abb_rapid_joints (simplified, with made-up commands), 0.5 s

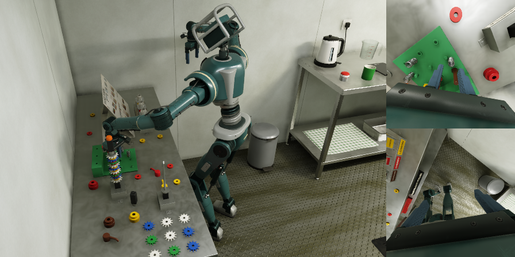R joints 128 59 -102 121 -62 98 -118, 345 -233 353, 0 0 -100, 0 -100 0, 110. L joints 91 91 -110 88 -89 71 -5, 347 571 90, 0 0 -100, 5 100 0, 35. Torso joints 428. Base. Camera -648 1525 1157, 41 -72 -56, -87 -49 0
T_ROB_R: MoveAbsJ [128.4,59.3,-102.0,121.1,-62.4,98.2,-118.2], v10, fine, tool0;
T_ROB_R: g_MoveTo 110.0;
T_ROB_L: MoveAbsJ [91.1,90.7,-110.2,88.5,-89.5,71.0,-5.4], v10, fine, tool0;
T_ROB_L: g_MoveTo 35.3;
Set_torso [427.8];
Set_base [0.0,0.0,0.0];

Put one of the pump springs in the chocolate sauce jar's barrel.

T_ROB_L: MoveAbsJ [90.6,90.5,-110.6,88.1,-89.3,70.1,-5.1], v10, fine, tool0;
